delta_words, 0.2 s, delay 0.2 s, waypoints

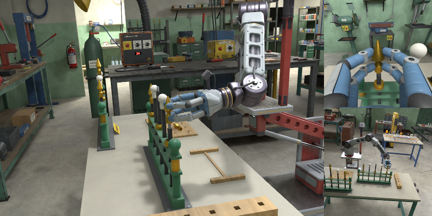R 13 229 806, -97 14 -19, -19 0 98, 14, tips 19 -14 146, 18 15 146, -18 14 146, -18 -13 146. Base. Camera 505, -1 26 96, 100 5 0

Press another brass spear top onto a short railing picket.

R down 10 tipleft 1 close 14t500519491i500471486m500474487r500526486 B500500500
